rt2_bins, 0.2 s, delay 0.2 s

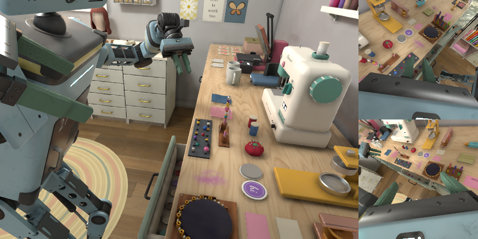R 268 -319 410, 62 48 -62, 49 -86 -17, 110. L 442 170 281, 31 -69 -66, -93 -37 -5, 21. Base. Camera 406 -601 529, 3 86 -50, 100 -1 4

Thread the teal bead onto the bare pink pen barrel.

0 128 128 128 128 128 128 0 134 121 106 132 135 157 206 128 128 128
